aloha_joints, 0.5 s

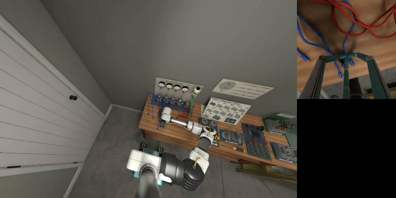R joints 58 34 -94 112 62 -83 -140, 421 -66 14, -9 -2 -100, -74 -66 8, 4, tips 0 -7 200, 10 6 201, -6 2 201. Torso joints 534. Base. Camera 40 11 1183, 49 13 -86, 25 -97 0
[1.014, 0.589, -1.637, 1.958, 1.081, -1.448, -2.448, 0.02, 0.000, -0.007, 0.200, 0.010, 0.006, 0.201, -0.006, 0.002, 0.201, 0.534, 0.000, 0.000, 0.000]

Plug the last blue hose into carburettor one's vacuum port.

[1.047, 0.604, -1.612, 2.008, 1.124, -1.490, -2.432, 0.13, 0.000, 0.013, 0.192, -0.016, -0.009, 0.189, 0.020, -0.012, 0.188, 0.534, 0.000, 0.000, 0.000]
